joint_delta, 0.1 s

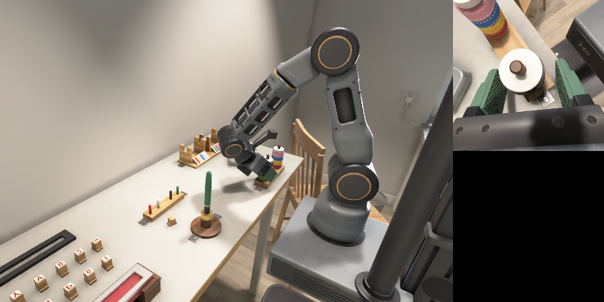R joints -14 14 133 -36 73 154, 312 -45 54, -34 -66 -67, -89 45 1, 66. Torso joints 434. Base. Camera 46 704 494, 43 -79 -44, -86 -51 7

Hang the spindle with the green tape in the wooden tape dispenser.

R506501509493489503500
